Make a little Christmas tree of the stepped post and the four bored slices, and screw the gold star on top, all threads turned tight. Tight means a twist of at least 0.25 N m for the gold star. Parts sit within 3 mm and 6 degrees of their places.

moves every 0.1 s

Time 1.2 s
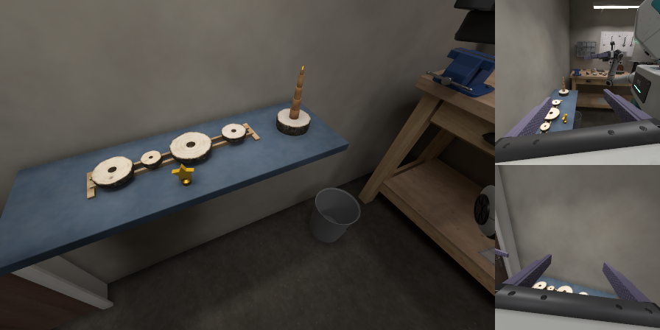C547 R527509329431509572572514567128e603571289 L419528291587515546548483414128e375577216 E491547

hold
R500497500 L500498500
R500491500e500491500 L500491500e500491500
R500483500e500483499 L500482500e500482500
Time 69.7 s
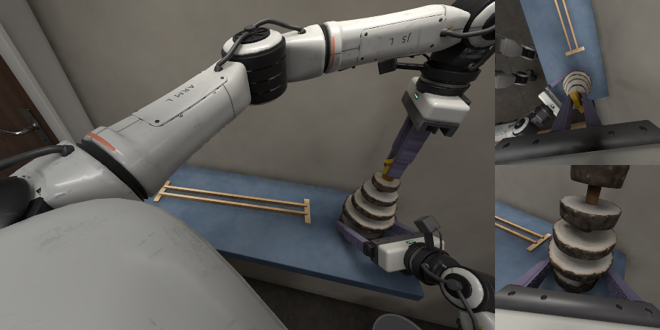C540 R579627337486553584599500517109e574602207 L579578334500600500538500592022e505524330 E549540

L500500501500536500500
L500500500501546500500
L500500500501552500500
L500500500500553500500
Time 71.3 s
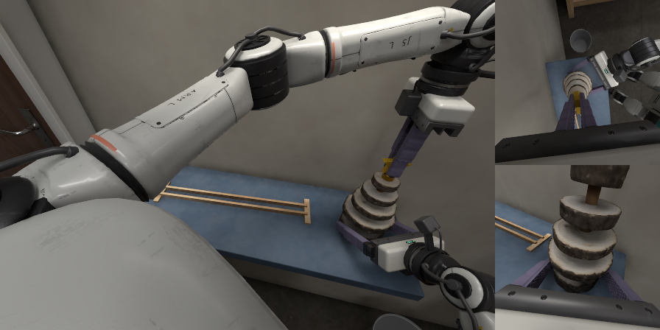C540 R579627337486553584599499517109e574602207 L579578334500600500466500406012e506526330 E549540

L500500501500553500500
L500500501500552500500
L500500501500552500500
L500500501501553500500
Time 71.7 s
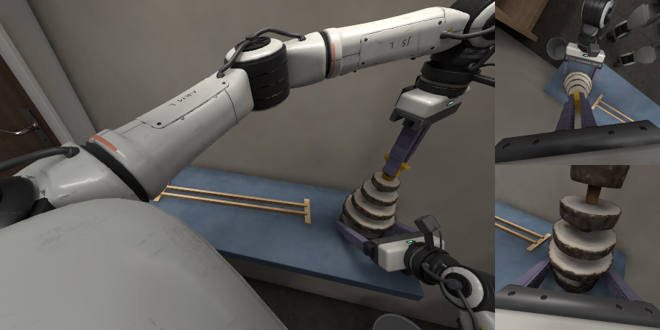C540 R579627337486553583599500517109e574602207 L579578334500600499409500458012e506527330 E549540

L500500501501553500500
L500500501501552500500
L500500501500552500500
L500500501501552500500
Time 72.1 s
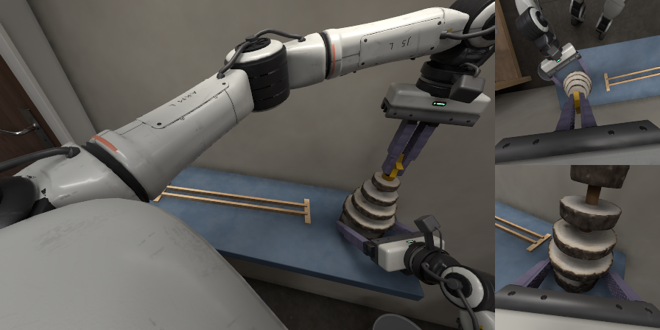C540 R579627337486553583599500517109e574602207 L579578334500600499407500536012e506527330 E549540

L500501500501552500500
L500500501501553500500
L500500501500553500500
L500500501500549500500
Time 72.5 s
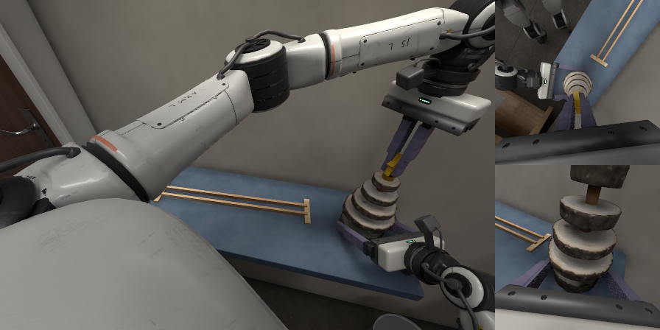C540 R579627337486553583599500517109e574602207 L579578334500600499460501592012e506527330 E549540

L500500500501530500500
L500500500501511500500
hold
L500500501
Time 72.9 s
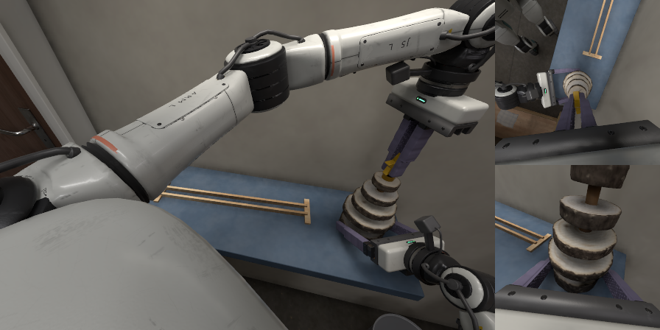C540 R579627337486553584599500517109e574602207 L579578334500600500477500597012e506527330 E549540

L500500501500499500540
L500500501500498500540
L500500500500496500540
L500500500501487500540
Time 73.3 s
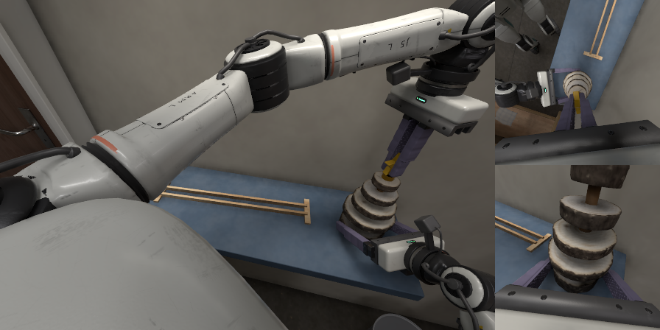C540 R579627337486553584599500517109e574602207 L579578334500600500472500596017e506527330 E549540

L500500500501477500540
L500500500500464500534
L500500500499453500500
L500500500499448500500
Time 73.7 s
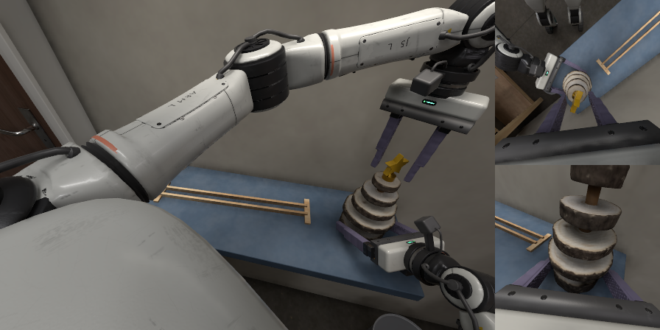C540 R579627336486553584599500517109e574602207 L579578334500600500423500563062e506527330 E549540

L500500499500447500500
L500500499500447500500
L500500500500447500500
L500500501500447500500
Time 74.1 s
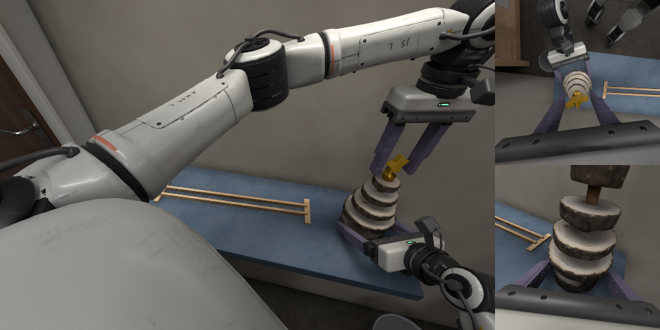C540 R579627336486553584599500517109e574602207 L579578334500600500401500488062e506527330 E549540

L500500500500447500500
L500500500500447500500
L500500500500448500500
L500500500500448500500
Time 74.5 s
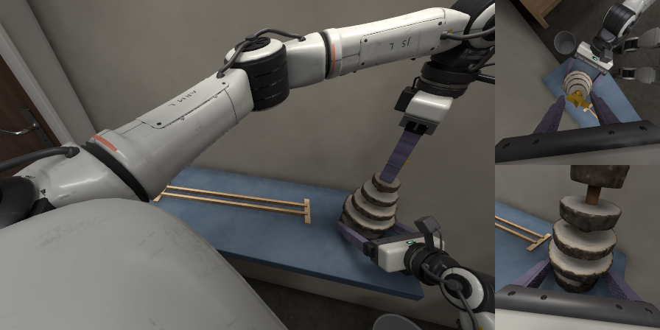C540 R579627336486553584599500517109e574602207 L579578334500600500439500420062e506527330 E549540

L500500500500447500500
L500500500500447500500
L500500500500447499500
L500500500500447499500
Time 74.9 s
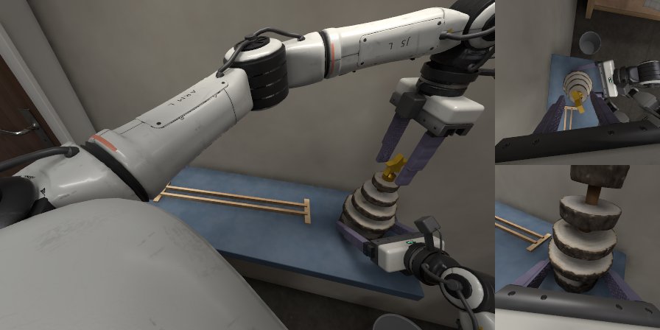C540 R579627336486553584599500517109e574602207 L579578334500600500516500401062e506526330 E549540

L500500500500447500500
L501500500500447500500
L501500500500448500500
L500500500500448500500
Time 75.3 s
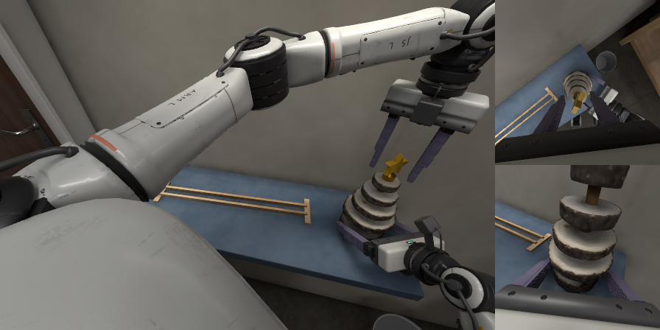C540 R579627336486553584599500517109e574602207 L579578334500600500582500442062e506526330 E549540

L500500500500447500500
L500500500500447500500
L500500500500447500500
L500500500500447500500
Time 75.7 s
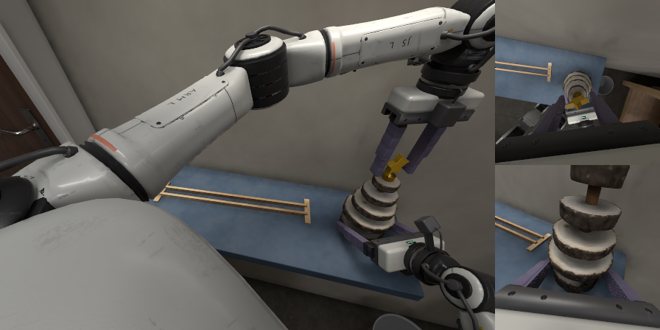C540 R579627336486553584599500517109e574602207 L579578334500600500598500519062e506526330 E549540

L500500500500447500500
L500500500500448500500
L500500500500448500500e497496500
L500500500500447500500
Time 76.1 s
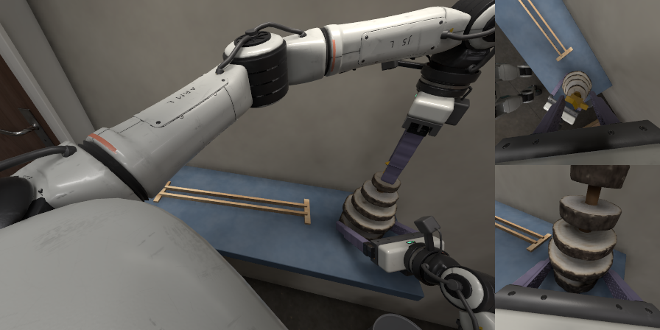C540 R579627336486553584599500517109e574602207 L579578334500600500554500584062e505525330 E549540

L499500500499451500500
L500500500499469500500
L500500500500489500500
hold
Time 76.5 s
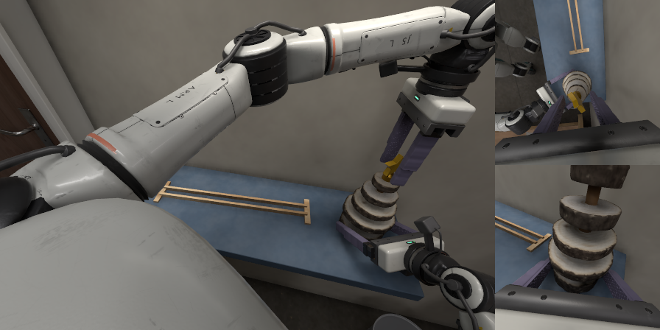C540 R579627336486553584599500517109e574602207 L579578334500600500519500598062e505525330 E549540

hold
L500500500500501500460
L500500500500502500460
L500500500500504500460
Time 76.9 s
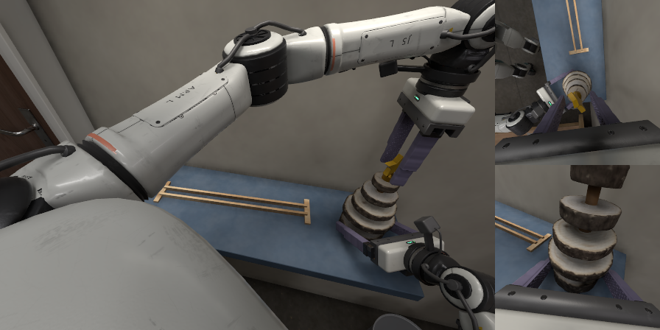C540 R579627336486553584599500517109e574602207 L579578334500600500522500598054e505525330 E549540

L500500500500508500500
L500500500500516500460
L500500501500524500476
L500500501500536500500
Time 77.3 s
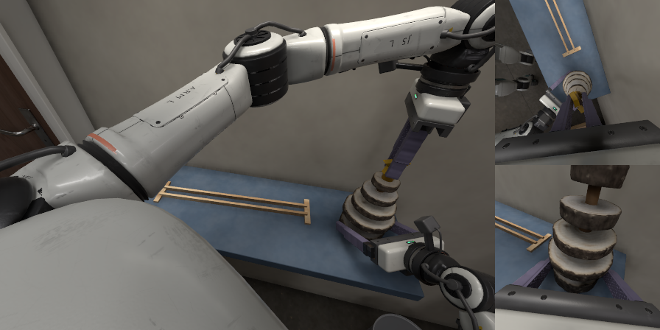C540 R579627337486553584599500517110e574602207 L579578334500600500549500587018e505525330 E549540

L500500501500547500500
L500500500500552500500
L500500500501553500500
L500500500500553500500
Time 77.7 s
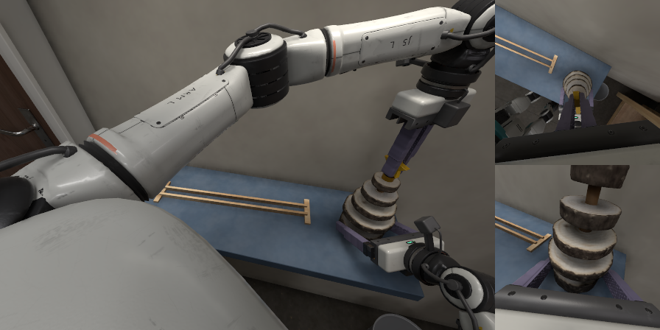C540 R579627336486553584599500517109e574602207 L579578334500600500596500527012e506525330 E549540

L500500501500552500500
L500500500500552500500
L500500500500552500500
L500500500500553500500
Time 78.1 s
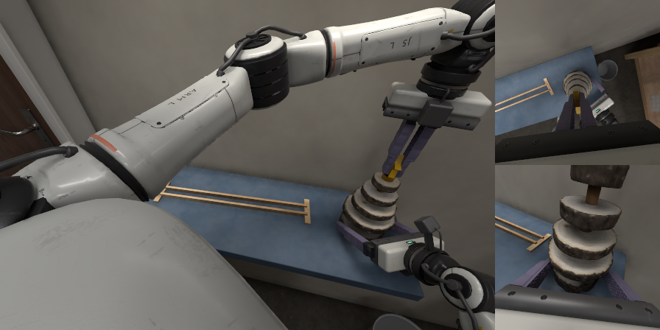C540 R579627336486553584599500517109e574602207 L579578334500600500587500450012e506526330 E549540

L499500501500553500500
L499500501500552500500
L500500501500552500500
L500500500500553500500
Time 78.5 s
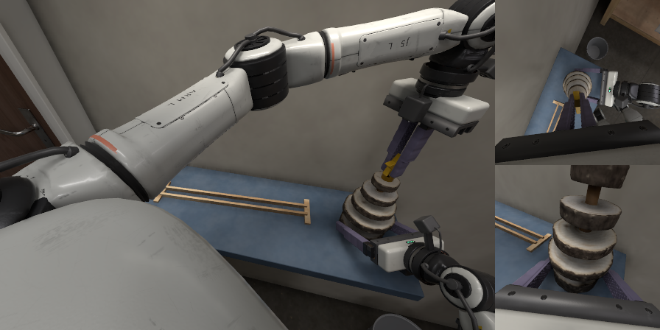C540 R579627337486553584599500517109e574602207 L579578334500600499525499403012e506526330 E549540

L500500500501553500500
L500500500501552500500
L500500501500552500500
L500500501500552500500
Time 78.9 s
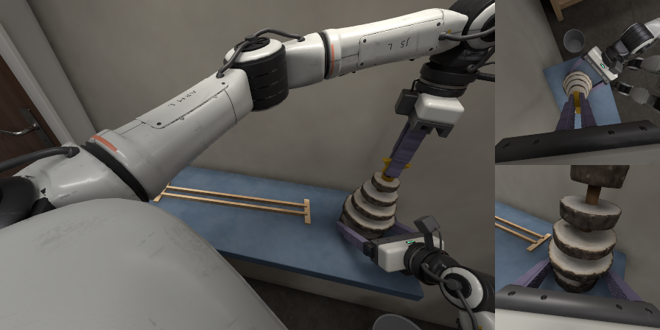C540 R579627337486553584599500517109e574602207 L579578334500600499448499414012e506527330 E549540

L500500501501553500500
L500500500501553500500
L500500501501552500500
L500500501501552500500
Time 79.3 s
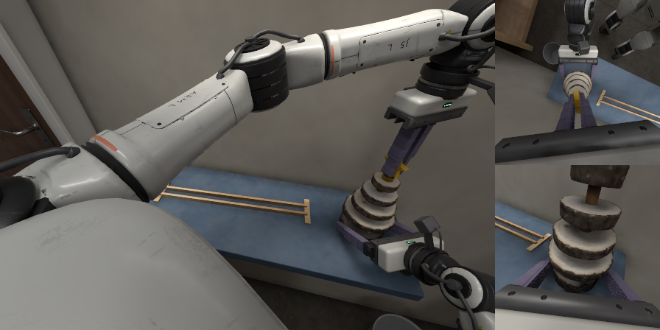C540 R579627337486553584599500517109e574602207 L579578334500600499403500477012e506527330 E549540

L500500501501553500500
L500500501501553500500
L500500501501552500500
L500500501501552500500
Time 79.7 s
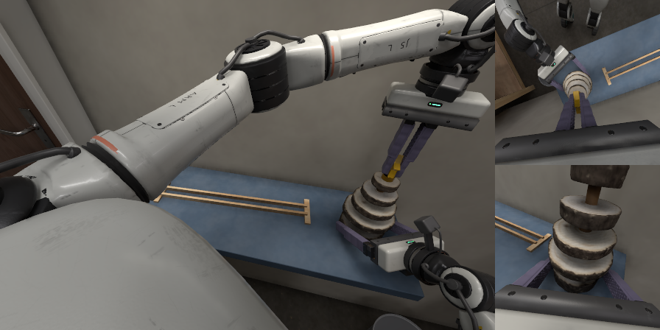C540 R579627337486553584599500517109e574602207 L579578334500600499416500554012e506527330 E549540

L500500501501553500500
L500500501501553500500
L500500501501549500500
L500500501501530500500
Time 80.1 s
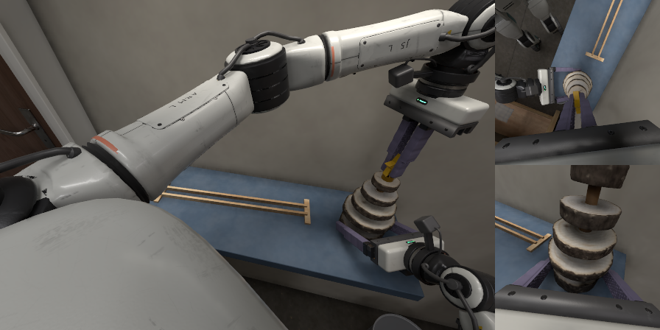C540 R579627337486553584599500517109e574602207 L579579334500600500473500596012e506528330 E549540

L500500500500510500500
hold
hold
L500500501500499500540
L500500501500496500540
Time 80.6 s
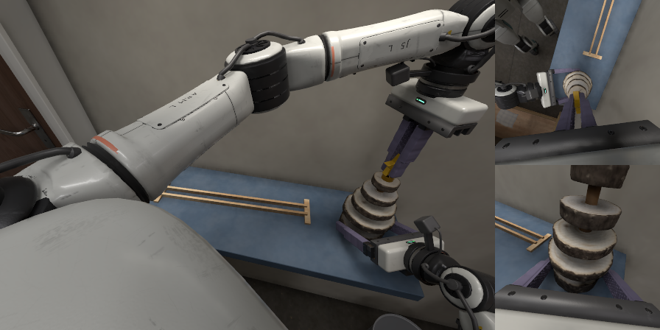C540 R579627337486553584599500517109e574602207 L579579334500600500476500597012e506528330 E549540

L500500501500487500540
L500500500500477500540
L500500499500464500525
L500500499500453500500
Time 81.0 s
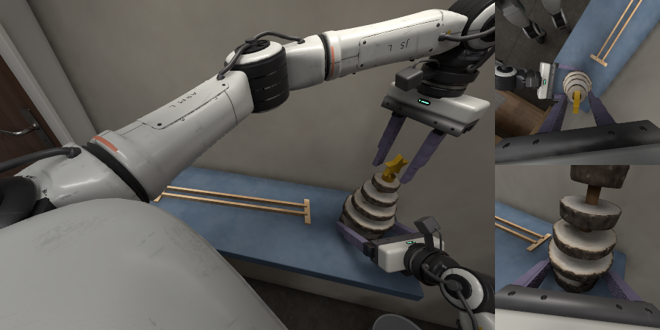C540 R579627336486553584599500517109e574602207 L579579334500600500444500583052e506527330 E549540

L500500500500448500500
L500500500500447500500
L500500500500447500500
L500500500500447500500
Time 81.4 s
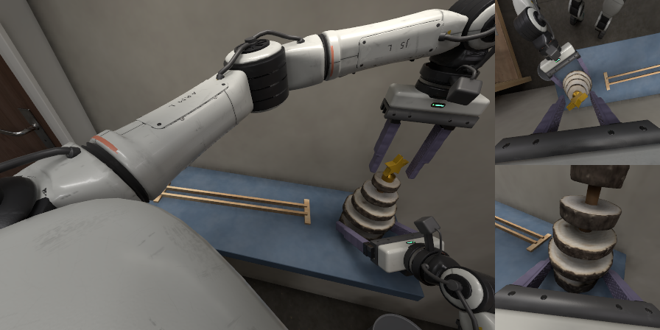C540 R579627336486553584599500517109e574602207 L579579334500600500402500518061e506527330 E549540

L500500500500447500500
L500500500500448500500
L500500500500448500500
L500500500500447500500
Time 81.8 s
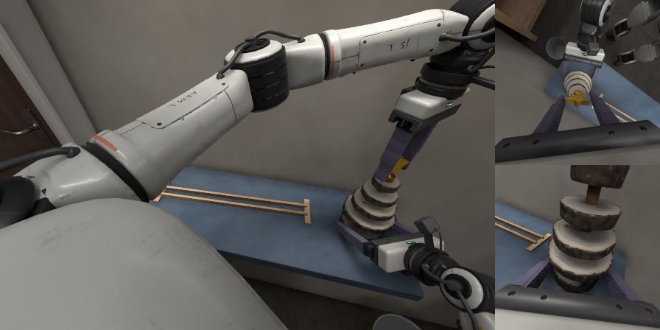C540 R579627336486553584599500517109e574602207 L579579334500600500418500442061e506527330 E549540

L500500500500447500500
L500500500500447500500
L500500500500447500500
L500500500500448499500
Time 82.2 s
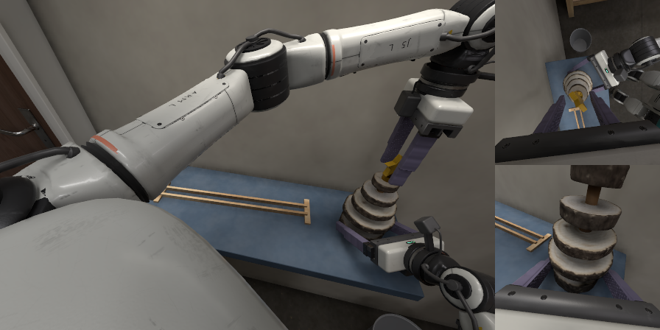C540 R579627336486553584599500517109e574602207 L579579334499600500485500401061e506527330 E549540

L500500500500448499500
L500500500500447500500
L501500500500447500500
L500500500500447500500
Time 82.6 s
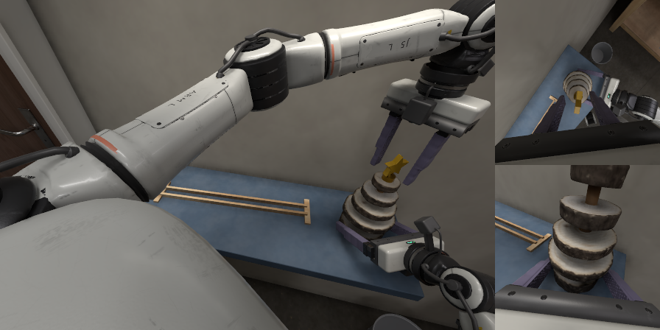C540 R579627336486553584599500517109e574602207 L579579334500600500561500421061e506527330 E549540

L500500500500447500500
L500500500500447500500
L500500500500448500500
L500500500500448500500
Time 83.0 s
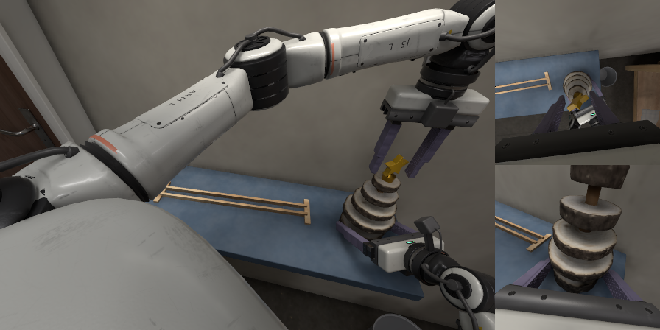C540 R579627336486553584599500517109e574602207 L579579334500600500599500489061e506526330 E549540

L500500500500447500500
L500500499500447500500e500495499
L500500500500447500500
L500500500500447500500
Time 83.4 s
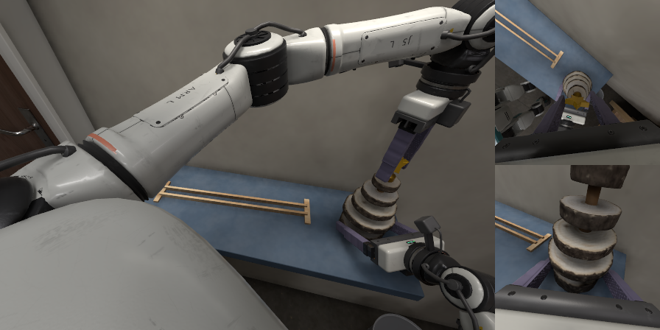C540 R579627336486553584599500517109e574602207 L579578334500600500577500564061e505525330 E549540

L500500500499448500500
L500500500500451500500
L500500500500469500500
hold
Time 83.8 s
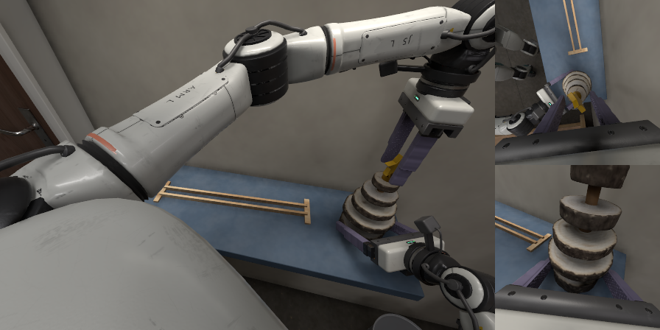C540 R579627336486553584599500517109e574602207 L579578334500600500522500598061e505524330 E549540

hold
L499500500500500500500
hold
hold
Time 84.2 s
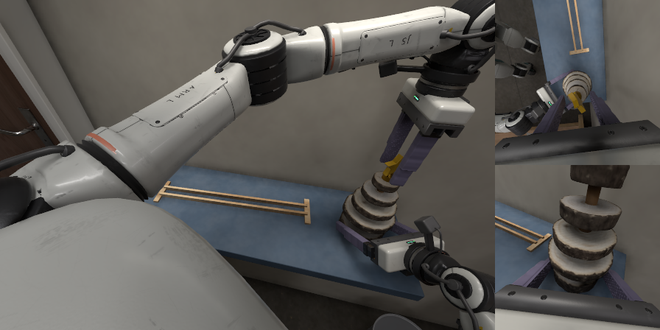C540 R579627336486553584599500517109e574602207 L579578334500600500520500598061e505524330 E549540

L500500500500501500460
L500500500500502500460
L500500500500504500460
L500500500500508500500
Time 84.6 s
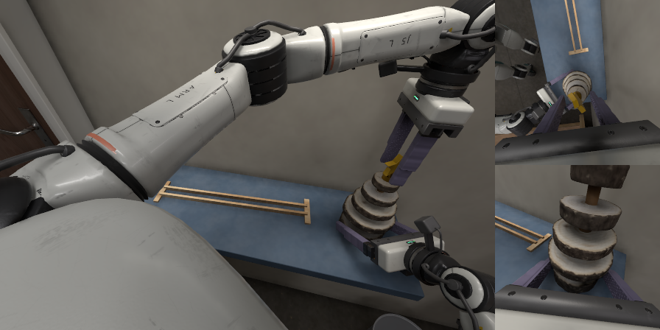C540 R579627336486553584599500517109e574602207 L579578334500600500524500597061e505524330 E549540

L500500500500515500500
L500500500500524500460
L500500501500537500490
L500500501500547500490
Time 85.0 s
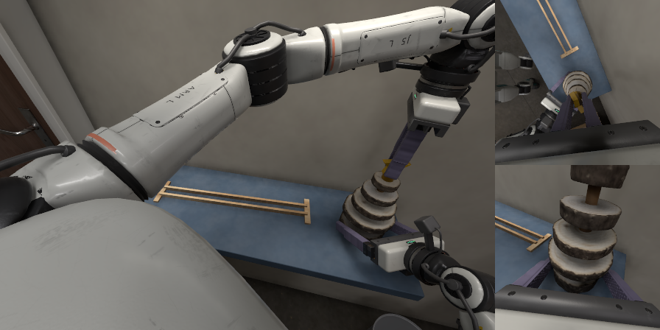C540 R579627336486553584599500517110e574602207 L579578334500600500558500582018e505525330 E549540

L500500501500551500491
L500501500501552500486
L500501500501553500500
L500500500500553500500
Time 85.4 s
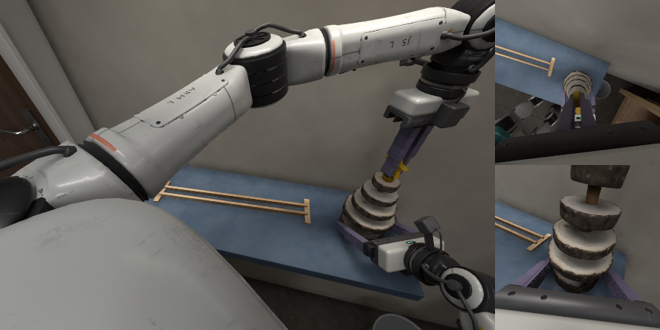C540 R579627336486553584599500517109e574602207 L579578334500600500599500517012e505525330 E549540

L500500500500552500500
L500500500500552500500
L500500500500553500500
L500500500500553500500
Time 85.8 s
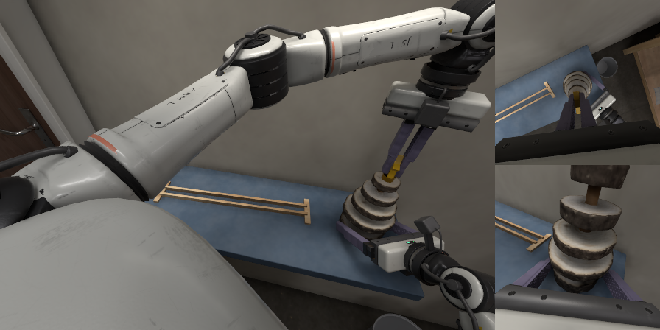C540 R579627336486553584599500517109e574602207 L579578334500600500581500441012e506526330 E549540

L499500500500552500500
L499500501500552500500
L499500501500552500500
L500501501500552501500
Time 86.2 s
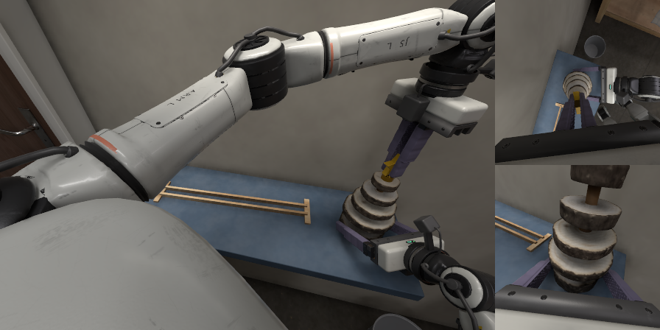C540 R579627337486553584599499517109e574602207 L579578334501600500515500401012e505526330 E549540

L500501500501553501500
L499501500501553500500
L499500501500552500500
L499501502500552500500
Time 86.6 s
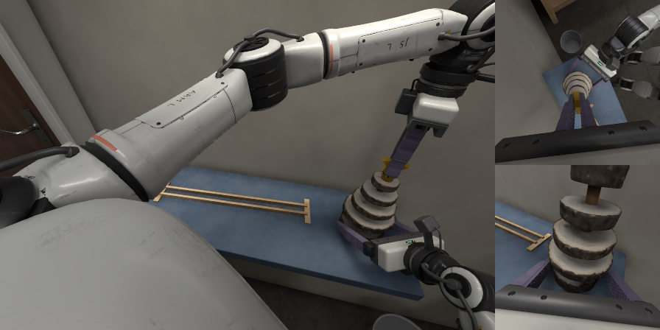C540 R579627337486553583599499517109e574602207 L579578334501600499440500420012e505527330 E549540

L500501501501552500500
L500501501501552500500
L500501501501553500500
L500501502501553500500
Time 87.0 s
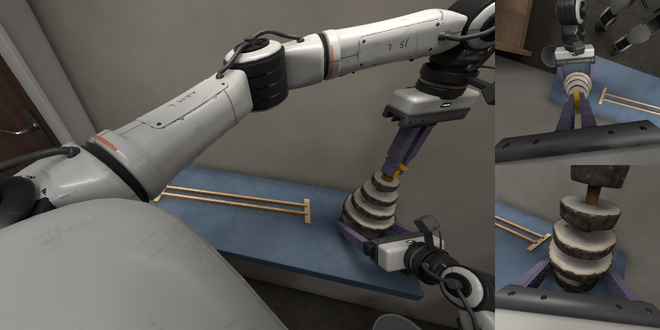C540 R579627337486553583599500517109e574602207 L579578334500600499401500487012e506527330 E549540

L500501502501552500500
L500501502501552500500
L500501501501552500500
L501501501501552500500
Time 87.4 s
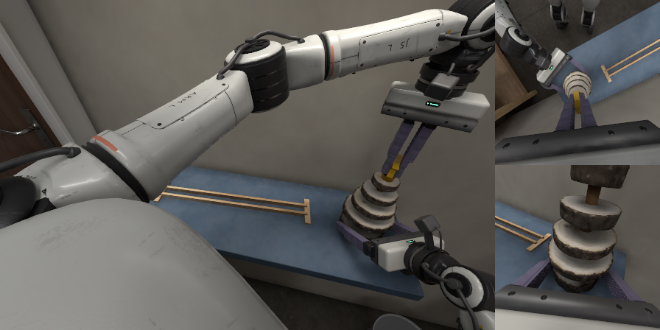C540 R579627337486553583599500517109e574602207 L579578334500600499421500562012e506527330 E549540

L501501501501553500500
L501501501501549499500
L500501501501530499500
hold
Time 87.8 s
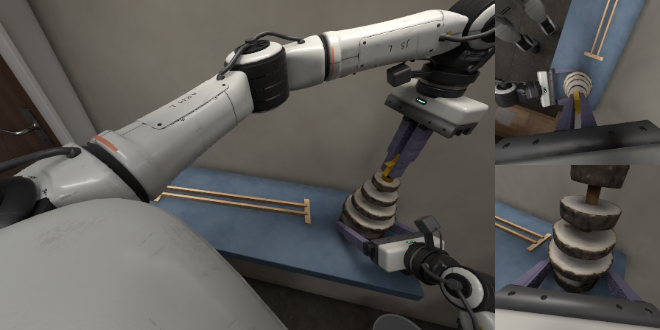C540 R579627337486553584599500517109e574602207 L579579334500600500475500597012e506528330 E549540

L501500501500502500500
hold
hold
L501501501501498499540
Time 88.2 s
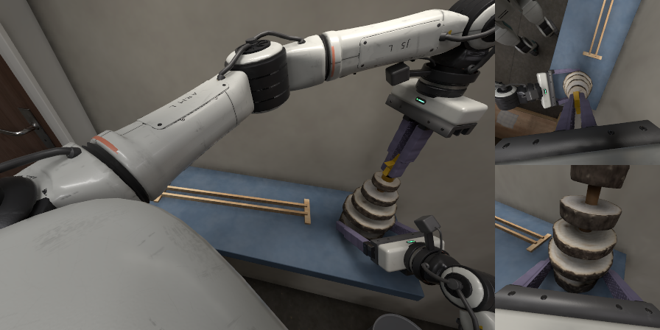C540 R579627337486553584599500517109e574602207 L579578334499600499477500597012e506527330 E549540

L501500501501496499540
R500500500500500500500 L501500501500487500540
L501500501500476500540
L500501500500462500540
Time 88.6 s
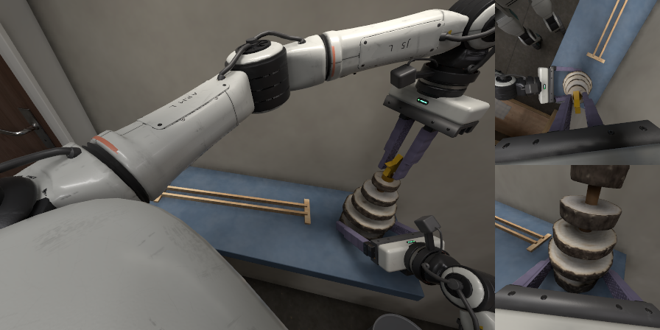C540 R579627336486553584599500517109e574602207 L579579334500600500458500591036e506527330 E549540

L500500500500451500525
L500500500500446500500
L500500500500445500500
L500500500500445500500
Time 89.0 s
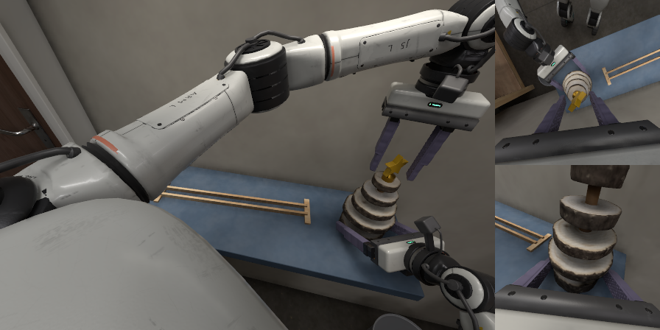C540 R579627336486553584599500517109e574602207 L579579334500600500406500535062e506527330 E549540

L500500500500445500500
L500500500500446500500
L500500500500446500500
L500500500500445500500
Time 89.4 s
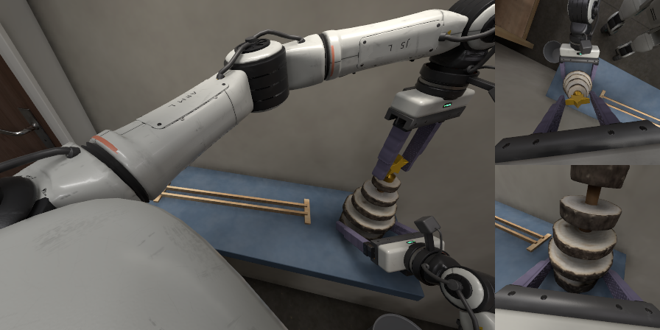C540 R579627336486553584599500517109e574602207 L579579334500600500411500454061e506527330 E549540

L500500500500445500500
L500500500500445500500
L500500500500449500500
L500500500500468500500
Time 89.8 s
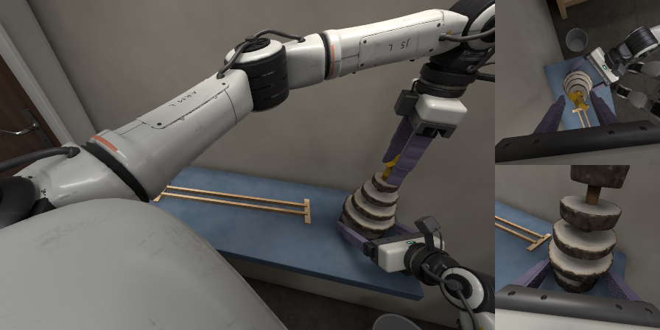C540 R579627336486553584599500517109e574602207 L579579334500600500472500404061e506527330 E549540

hold
hold
hold
L500500500500501500460
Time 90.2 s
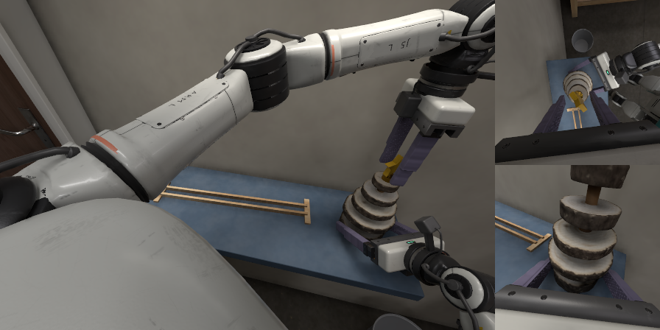C540 R579627336486553584599500517109e574602207 L579579334500600500481500402061e506527330 E549540

L500500500500502500460
L500500500500504500460
L500500500500508500500
L500500500500515500460
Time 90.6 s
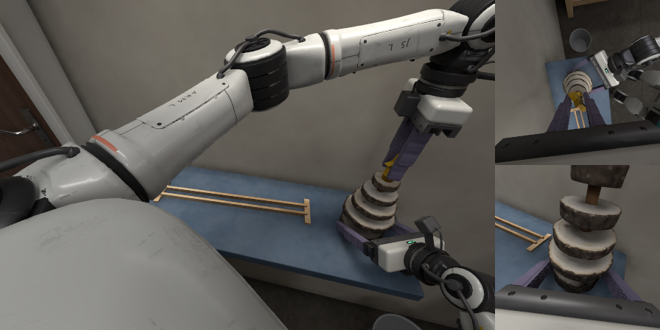C540 R579627337486553584599500517110e574602207 L579579334500600500472500404023e506527330 E549540

L500500500500523500469
L500500500500531500500
L500500500500535500500
L500500500500537500500
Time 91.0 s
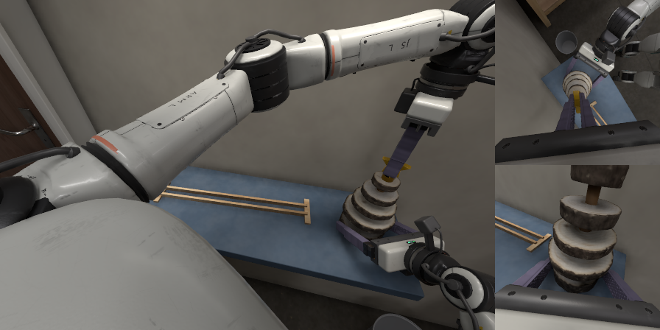C540 R579627336486553584599500517109e574602207 L579579334500600500431500428012e506527330 E549540

L500500500500538500500
L500500500500537500500
L500500500500537500500
L500500500500535500500
